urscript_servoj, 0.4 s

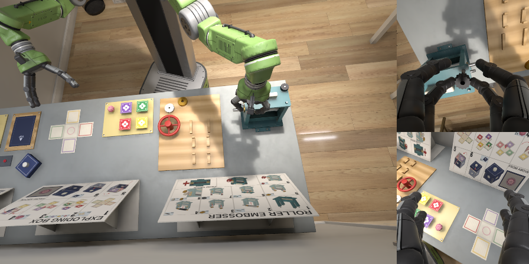R joints -2 -27 70 77 62 -95 78, 566 -45 266, 55 56 -62, 74 -67 5, 126, tips 18 -74 147, 18 74 147, -18 74 147, -18 -74 147. L joints 52 25 39 53 109 160 152, 407 612 208, 0 0 -100, 9 -100 0, 38, tips 18 27 146, 18 -26 146, -18 -19 148, -18 19 148. Torso joints 760. Base. Camera 762 632 918, -29 -21 -94, -31 94 -12
servoj([-0.0313, -0.4754, 1.2283, 1.3474, 1.0864, -1.6645, 1.3624]) # right
rq_move(0) # right
set_thumb([0.018, -0.074, 0.147]) # right
set_index([0.018, 0.074, 0.147]) # right
set_middle([-0.018, 0.074, 0.147]) # right
set_ring([-0.018, -0.074, 0.147]) # right
servoj([0.9045, 0.4347, 0.6877, 0.9226, 1.9072, 2.7981, 2.6605]) # left
rq_move(179) # left
set_thumb([0.018, 0.027, 0.146]) # left
set_index([0.018, -0.026, 0.146]) # left
set_middle([-0.018, -0.019, 0.148]) # left
set_ring([-0.018, 0.019, 0.148]) # left
set_torso([0.760])
set_base([0.000, 0.000, 0.0000])

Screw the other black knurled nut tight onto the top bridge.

servoj([0.9029, 0.4330, 0.6453, 0.9588, 1.9274, 2.7706, 2.6860]) # left
set_index([0.018, -0.027, 0.146]) # left
set_middle([-0.018, -0.007, 0.145]) # left
set_ring([-0.018, 0.007, 0.145]) # left
set_base([0.000, 0.000, -0.0001])
